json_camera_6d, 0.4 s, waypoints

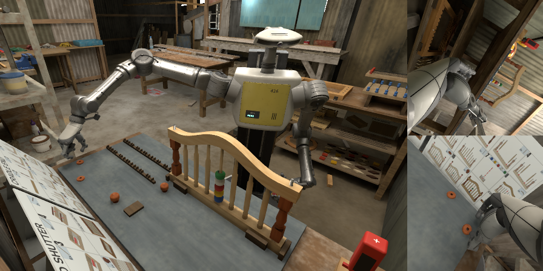R -576 87 999, 1 85 53, -45 48 -75, 24, tips 15 23 122, 17 79 123, 6 47 80, -10 43 72. L 393 255 1111, -60 -58 -55, 39 -81 43, 104, tips 9 10 133, 25 -112 135, 6 -113 135, -11 -113 131. Base. Camera 1395, 2 -87 -49
{"right": {"position": [-0.576, 0.087, 0.999], "rotation": [0.893, 0.234, -0.384, -0.449, 0.480, -0.753], "gripper": 0.024, "thumb": [0.015, 0.023, 0.122], "index": [0.017, 0.079, 0.123], "middle": [0.006, 0.047, 0.080], "ring": [-0.010, 0.043, 0.072]}, "left": {"position": [0.393, 0.255, 1.111], "rotation": [0.700, -0.040, -0.713, 0.394, -0.811, 0.433], "gripper": 0.104, "thumb": [0.009, 0.010, 0.133], "index": [0.025, -0.112, 0.135], "middle": [0.006, -0.113, 0.135], "ring": [-0.011, -0.113, 0.131]}, "base": [0.000, 0.000, 0.000]}

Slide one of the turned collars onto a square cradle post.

{"right": {"position": [-0.578, 0.126, 1.024], "rotation": [0.897, 0.229, -0.377, -0.441, 0.483, -0.756], "gripper": 0.024, "thumb": [0.015, 0.023, 0.122], "index": [0.017, 0.079, 0.123], "middle": [0.006, 0.047, 0.080], "ring": [-0.010, 0.043, 0.072]}, "left": {"position": [0.393, 0.255, 1.111], "rotation": [0.700, -0.039, -0.713, 0.394, -0.811, 0.432], "gripper": 0.104, "thumb": [0.009, 0.010, 0.133], "index": [0.025, -0.112, 0.135], "middle": [0.006, -0.113, 0.135], "ring": [-0.011, -0.113, 0.131]}, "base": [0.000, 0.000, 0.000]}
